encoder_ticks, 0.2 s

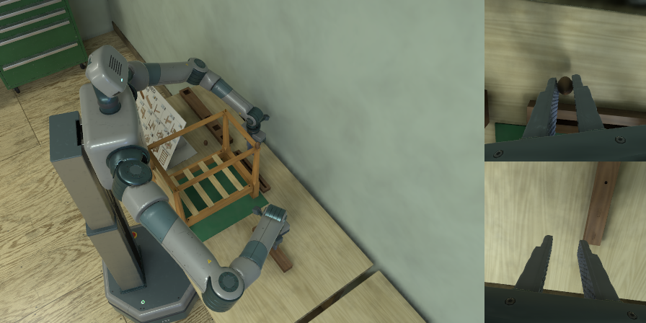R joints 69 66 -89 113 -106 76 -59, 502 -398 970, 0 0 -100, 95 30 0, 36. L joints 60 31 -92 75 -112 67 -98, 630 216 796, 0 0 -100, 54 -84 0, 21. Torso joints 875. Base. Camera 182 -1014 2448, 18 57 -80, 96 -29 2
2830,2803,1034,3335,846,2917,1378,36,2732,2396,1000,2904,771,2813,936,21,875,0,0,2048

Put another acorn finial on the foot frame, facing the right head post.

2830,2803,1034,3335,846,2917,1378,36,2782,2428,1013,2976,798,2872,957,0,876,0,0,2048
